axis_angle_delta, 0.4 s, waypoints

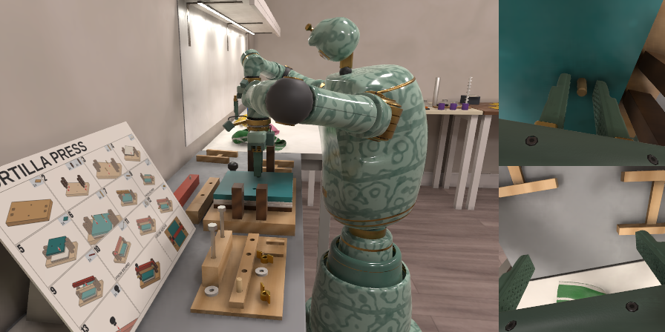R 394 -279 181, 1 0 -100, 99 -14 1, 110. L 391 138 90, 0 -1 -100, -16 -99 1, 26. Base. Camera 445 1117 397, -3 -96 -29, -100 3 -1

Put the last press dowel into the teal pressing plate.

left position: 0.2 1.5 3.0; gripper: 3.0
base: 0.0 0.0 0.0
